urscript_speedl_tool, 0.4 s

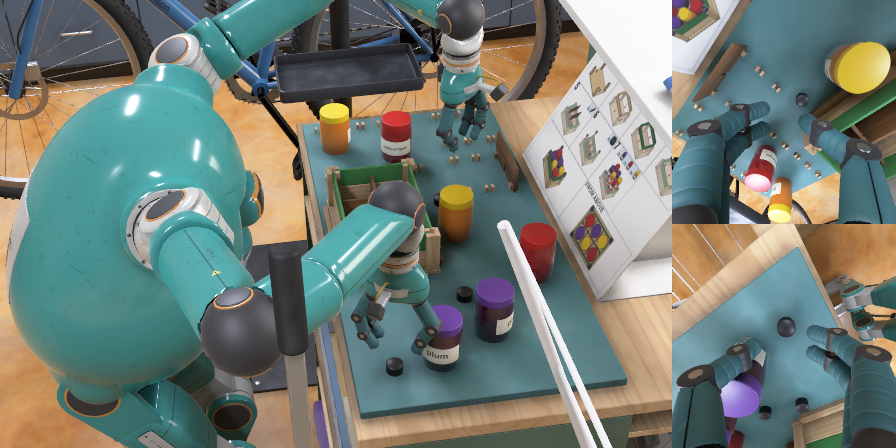R 50 975 977, 0 100 0, -92 0 38, 45, tips 0 -31 145, 12 31 146, -12 31 147. L 182 903 1390, 5 100 8, -64 10 -77, 28, tips 0 23 145, 12 -22 147, -12 -22 147. Base. Camera 1935, -2 62 79, 100 4 0

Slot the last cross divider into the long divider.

speedl(in_tool([0.000, 0.000, 0.000, 0.00, 0.00, 0.00]), a=5) # right
rq_move(164) # right
set_thumb([0.000, 0.000, 0.000]) # right
set_index([0.000, 0.000, 0.000]) # right
set_middle([0.000, 0.000, 0.000]) # right
speedl(in_tool([0.073, -0.192, 0.079, 0.00, 0.16, 1.34]), a=5) # left
rq_move(197) # left
set_thumb([0.000, 0.000, 0.000]) # left
set_index([0.000, 0.000, 0.000]) # left
set_middle([0.000, 0.000, 0.000]) # left
set_base([0.000, 0.000, 0.000])
